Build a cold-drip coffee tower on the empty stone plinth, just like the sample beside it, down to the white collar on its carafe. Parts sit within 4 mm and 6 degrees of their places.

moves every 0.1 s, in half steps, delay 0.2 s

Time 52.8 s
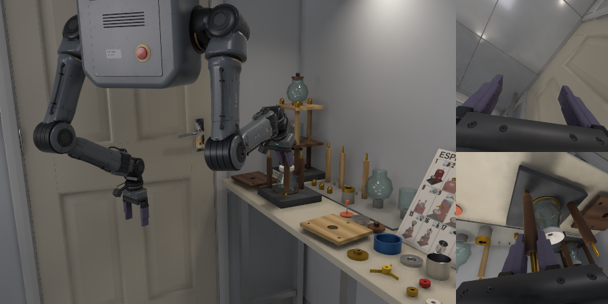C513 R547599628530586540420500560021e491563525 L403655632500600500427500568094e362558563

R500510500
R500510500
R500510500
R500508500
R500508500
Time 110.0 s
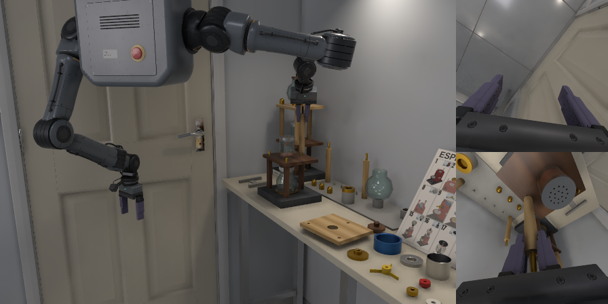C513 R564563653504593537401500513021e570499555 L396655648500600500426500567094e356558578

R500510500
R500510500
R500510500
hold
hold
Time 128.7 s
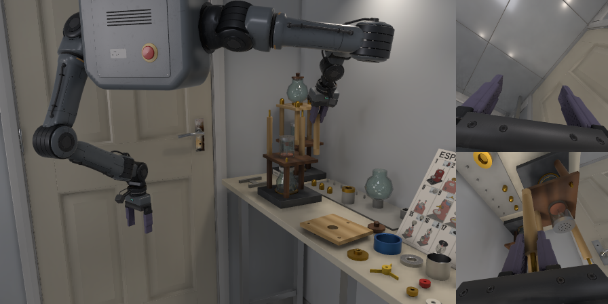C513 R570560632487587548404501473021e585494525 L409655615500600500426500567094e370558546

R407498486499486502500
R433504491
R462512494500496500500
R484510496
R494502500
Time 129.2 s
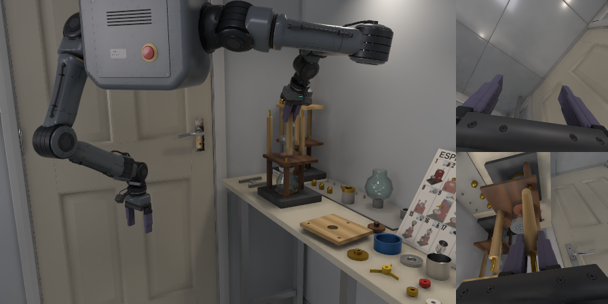C513 R546559628481587546407500462021e585495527 L409655615500600500426500567094e369558546

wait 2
R502500501
hold
R500502500
R500506500
R500510500
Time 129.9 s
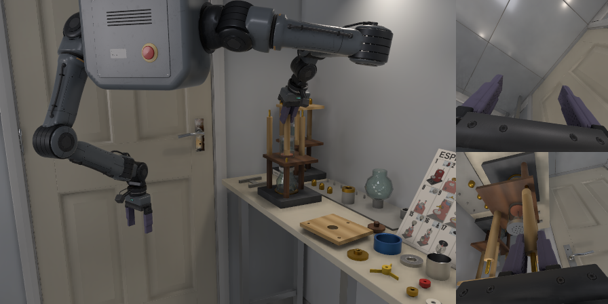C513 R545560628481587546408500462021e585496527 L409655615500600500426500567094e369558546

R500512500
R500510500
R500510500
R500510500
R500510500
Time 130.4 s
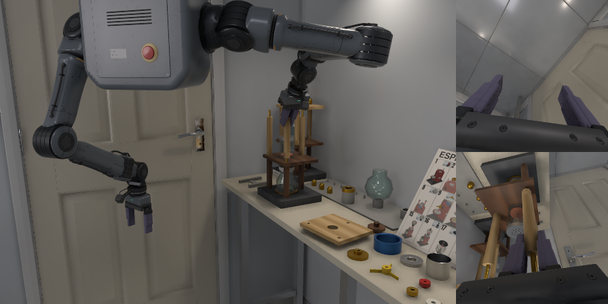C513 R545562628481587546408500462021e585497527 L409655615500600500426500567094e369558546

R500510500
R500510500
R500510500
R500510500
R500508500
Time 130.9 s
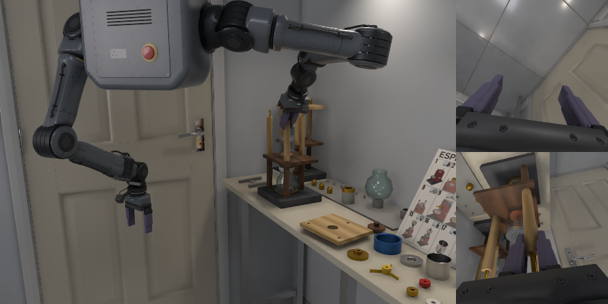C513 R545565628481587546408500462021e584498527 L409655615500600500426500567094e369558546

hold
hold
R500502500500500500513
hold
hold
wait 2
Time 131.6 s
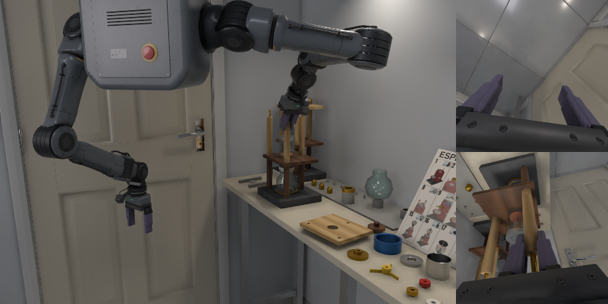C513 R545566628481587546408500461021e584498527 L410655615500600500426500567094e369558546

hold
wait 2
R504482489
R508462479
R511456476
R509464476500502500500
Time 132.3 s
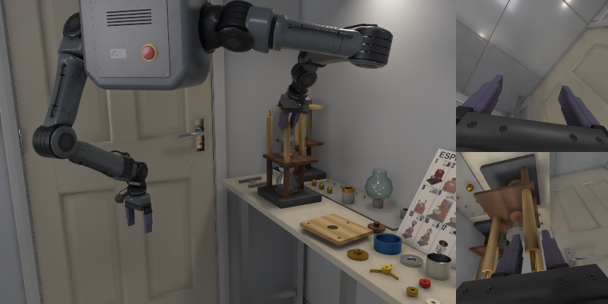C513 R546564627481587546408500462034e584497526 L409655616500600500426500567094e369558546

R506486472500508504500
R504510467503514508500
R501534458506522511500
R501548453508530514500
R500550455507532515500
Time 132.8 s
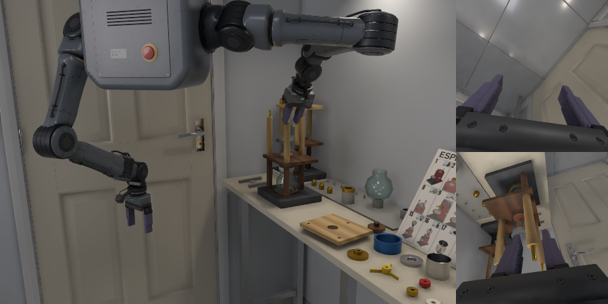C513 R547560619481585549405497469034e584489517 L409655616500600500426500567094e370558546

R501548458507532515500
R500546461509534516500
R501546464509534516500
R500544466509532516500
R500542466511532517500
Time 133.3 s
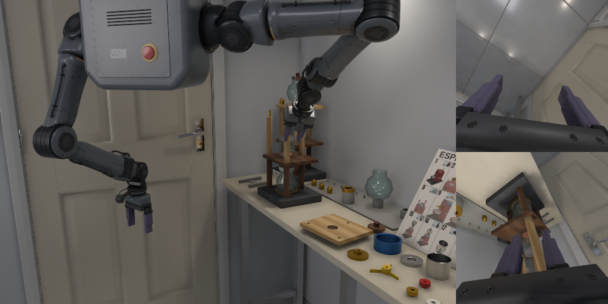C513 R547573607487579560401484499034e581480505 L410655615500600500426500567094e370558546

R500542466511532517500
R501540468511532515500
R501538470513532516500
R501538470513532518500
R501538470513532518500
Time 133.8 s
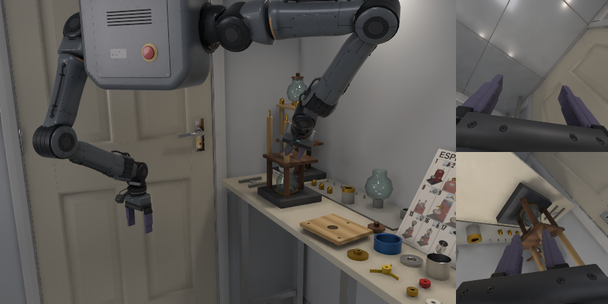C513 R548585598495571570409468526034e580481503 L409655615500600500426500567094e369558546

R499538470513532516528
R499538470513530516500
R499538470515530516500
R499538470515530516500
R497538469515530516500
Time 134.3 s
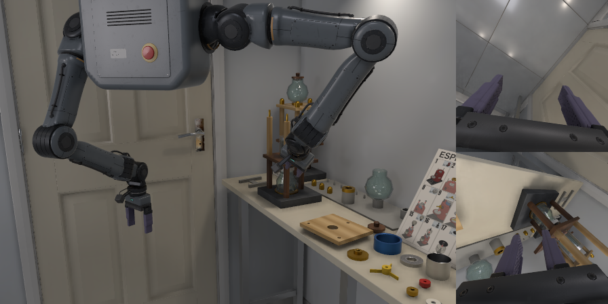C513 R548595589506562578427450546042e580492505 L409655615500600500426500567094e369558546

R498538467515530516500e486568510
R498536467517530517500
R498536467517530517500
R495538464517530517500
R492534460520530516500e458570486
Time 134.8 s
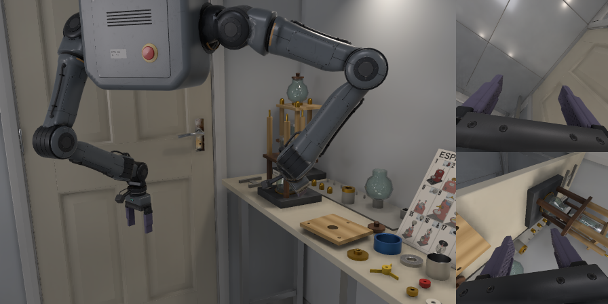C513 R547606580519552583451432554062e577510507 L410655616500600500426500567094e369558546

R490532458520528516500e451564473
R493528452520528516500e446556462
R494524448520528514500e442550456
R495520445520528514500e434538443
R499518440522526515500e425528428
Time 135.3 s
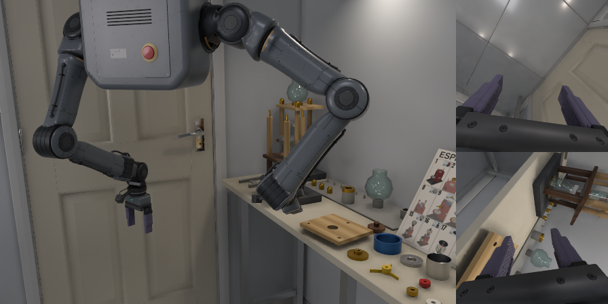C513 R545614568535541585478416550062e565528502 L409655615500600500426500567094e370558546

R506518434522526515500e419520426
R511520431523526513500e414520435
R517522432523526513500e411520447
R524526432523524513500e413520458
R528524449520518510500e428520475
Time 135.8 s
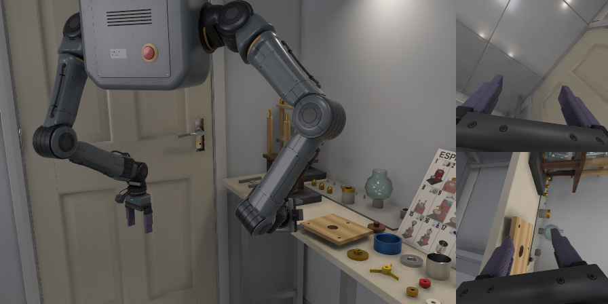C513 R546620551551529581501406533062e544535484 L409655615500600500426500567094e370558546

R530522471515514506500e448518491
R533516498511512504500e464516499
R527512513509508504500e476512502
R517506513e487506501
R505502504
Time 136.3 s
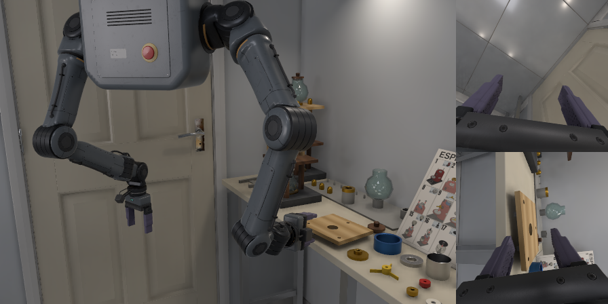C513 R554625542560520577511402517062e527540479 L409655615500600500426500567094e369558546

hold
hold
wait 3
R499500502
hold
hold
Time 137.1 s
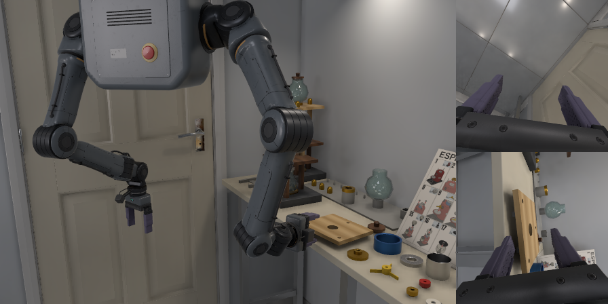C513 R555626543561520577512402515062e525541479 L409655615500600500426500567094e369558546

hold
R507506509
R516510519e491506501
R520510525500502500500e485504499
R519508524e489504500
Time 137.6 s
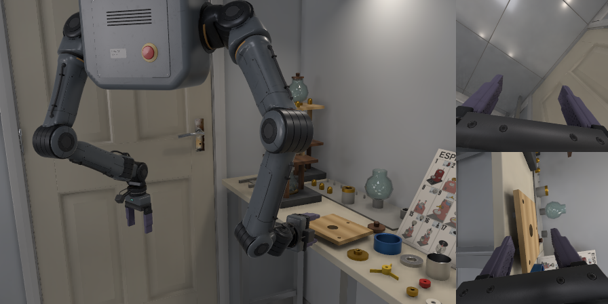C513 R556627545561520577512402516062e525542479 L409655615500600500426500567094e370558546

R519506522e497502503
R517502522e502500501
R514500518e502500501
R513500516
hold
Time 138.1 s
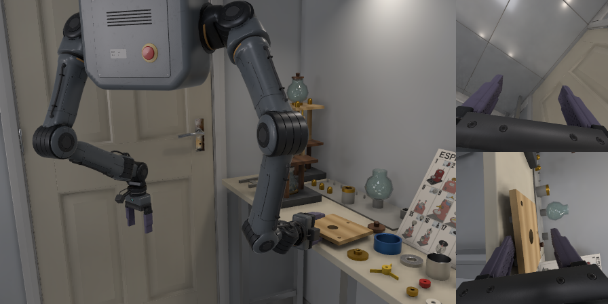C513 R562628551561520576512402515062e523543479 L410655615500600500426500567094e369558546

R503500503
hold
R500500500500500500460
R500500500500500500460
R500500500500500500460
R500500500500500500460
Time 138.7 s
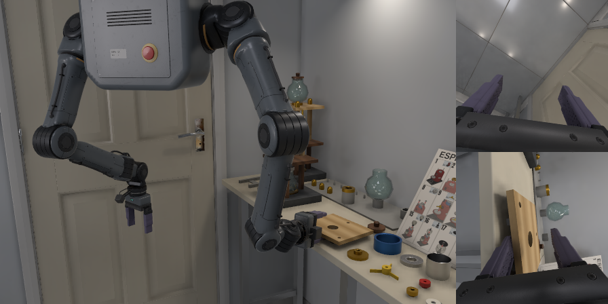C513 R563628553562520576512402515062e524543480 L409655615500600500426500567094e369558546

R500498500500500500460
R500498500500500500471
hold
hold
hold
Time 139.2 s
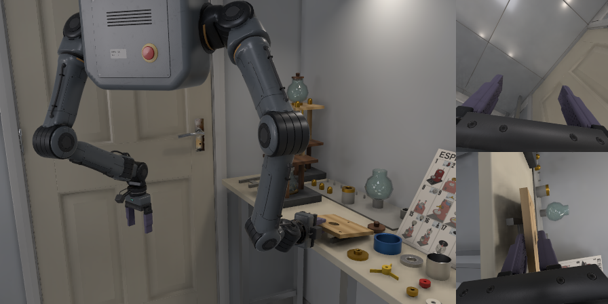C513 R563628553561520576512402516017e524543480 L409655615500600500426500567094e369558546

hold
hold
hold
R497484497507500494500
R494466493515500489500e468504494
R494454493521500484500e453508495
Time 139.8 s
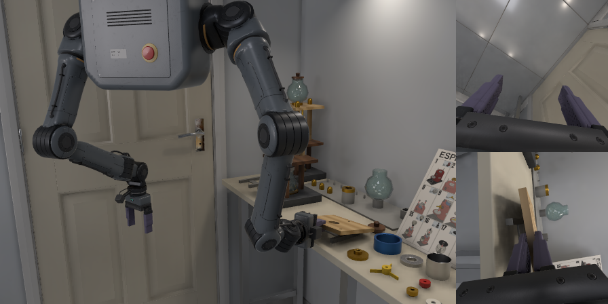C513 R563628553562519577512402514012e524543480 L410655615500600500426500567094e369558546

R496450494521500484500e453508495
R498448506513500488500e476492484
R502444518
R505432536
R505422553
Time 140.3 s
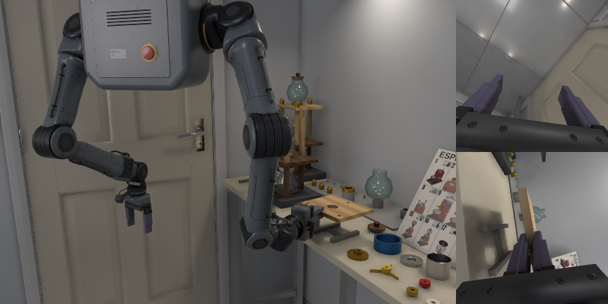C513 R561615553563501578501400500012e515543477 L409655616500600500426500567094e369558546

R506418562503502499500
R505418566503504499500
R505418566501504498500
R507418567501504498500e536488507
R504420568501504498500e532496512
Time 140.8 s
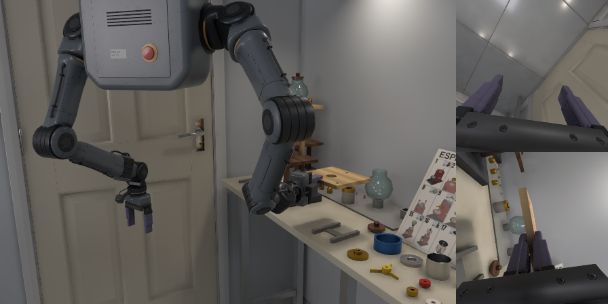C513 R563592570565501576501400500012e527533472 L409655615500600500426500567094e369558546

R504420568501506498500e522504515
R502420567503506499500
R502420567503504499500
R500420568501504498500
R497422570501506498500
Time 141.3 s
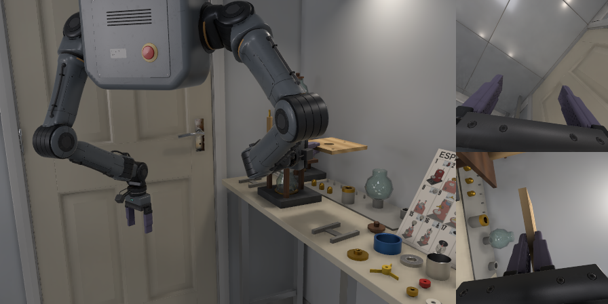C513 R564572587569501573501400500012e533533475 L409655615500600500426500567094e369558546

R491424569
R486424572501504498500
R479430573501504498500e470568568
R468440578502504501500e459574585
R454456581
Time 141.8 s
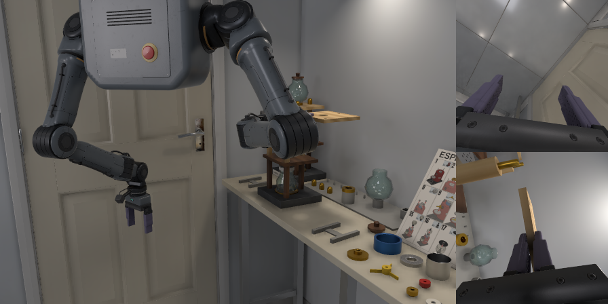C513 R562551606572500569500400501012e530544485 L410655615500600500426500567094e369558546

R445470582501502498500
R439486582
R435500580
R437512575
R443520566e459514563
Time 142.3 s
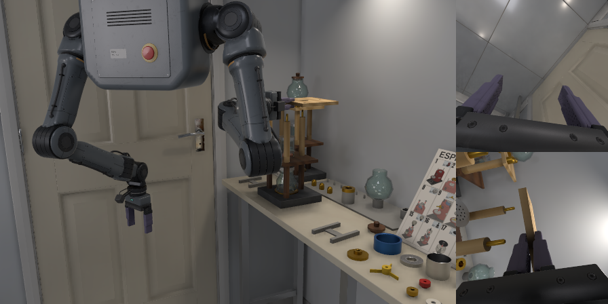C513 R548543628574500567500400500012e513563511 L409655616500600500426500567094e369558546

R459524546
R477524526
R493516508
hold
hold
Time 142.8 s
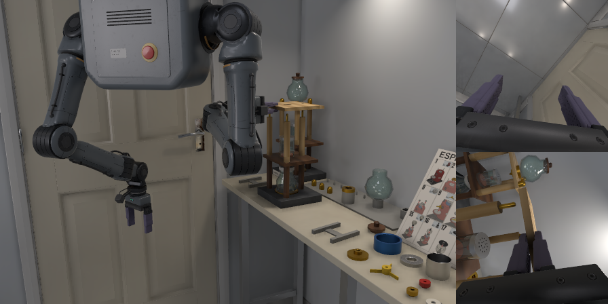C513 R537548641574500568500400500012e502567525 L409655615500600500426500567094e369558546

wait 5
R502500501
R501504503
R503508503
R503508503
R501508503
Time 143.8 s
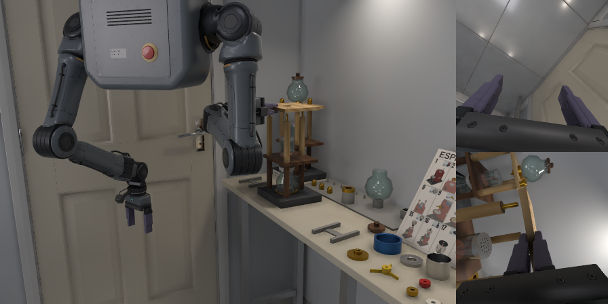C513 R537549642574500568500400500012e502567525 L409655615500600500426500567094e370558546

R499508502
R500510500
R500510500
R500508500
R500508500
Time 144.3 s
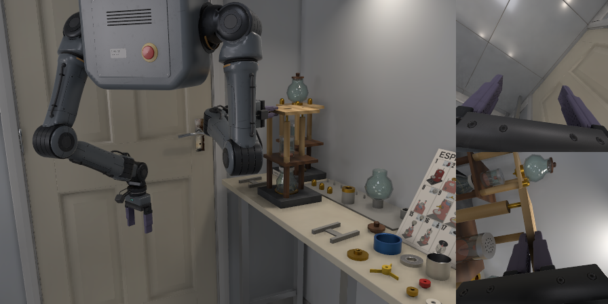C513 R537552642574500568500400500012e503567525 L409655615500600500426500567094e370558546

R500510500
R500510500
R500508500
R500508500
R500510500
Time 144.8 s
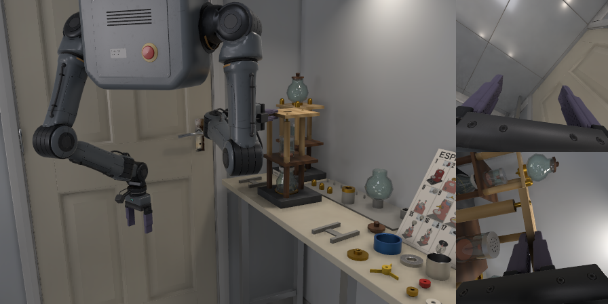C513 R537555642574500568500400500012e503567525 L409655615500600500426500567094e370558546

R500510500
R500510500
R500508500
R500506500
hold
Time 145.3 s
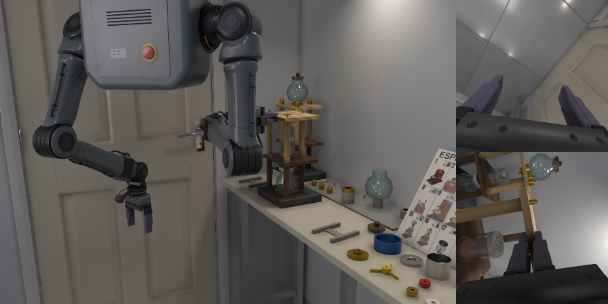C513 R537557642574500568500400500012e502566524 L409655615500600500426500567094e370558546

hold
R500502500500500500518
hold
hold
hold
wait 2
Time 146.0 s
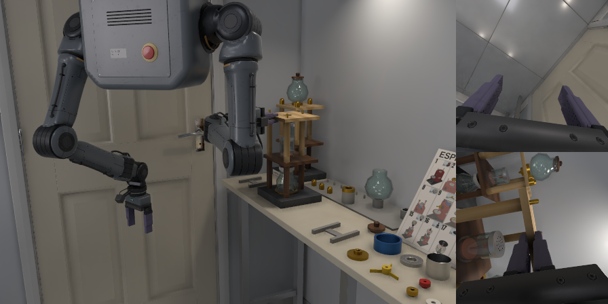C513 R537558642574500568500400500016e502566524 L409655615500600500426500567094e370558546

hold
hold
R493500491
R483500483
R473500475
R469500473
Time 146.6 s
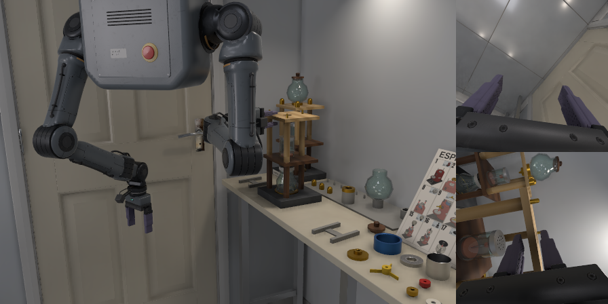C513 R536558641574500568500400500030e502566523 L410655616500600500426500567094e370558546

R474500477e494498481
R483500483
R493498491
R496500499
hold
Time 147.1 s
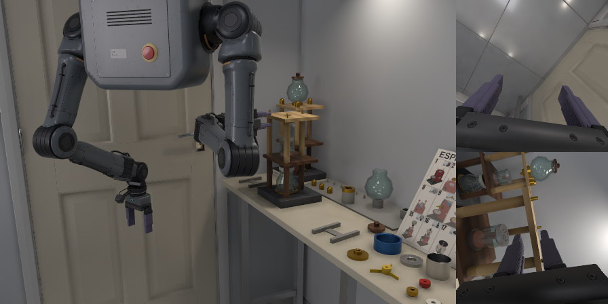C513 R530558635574500568500400500030e500566518 L410655615500600500426500567094e369558546

hold
B500500501
B500500509
B500500524
B500501541
B500501555
